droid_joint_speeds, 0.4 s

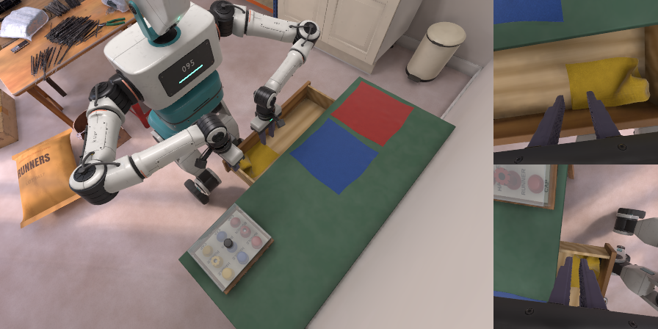R joints 102 36 -96 113 -79 81 -14, 397 -91 922, 0 11 -99, -100 0 0, 13. L joints 72 41 -92 122 -109 86 -98, 344 138 773, 0 1 -100, -1 -100 -1, 40. Torso joints 316. Base. Camera 758 -288 1702, -38 26 -89, 72 69 -10

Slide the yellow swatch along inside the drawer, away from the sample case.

[0.00, 0.09, 0.00, 0.03, 0.00, 0.01, -0.05, 0.90, -0.28, -0.18, -0.20, -0.27, -0.37, -0.24, 0.03, 0.69, 0.000, 0.000, 0.000, 0.000]
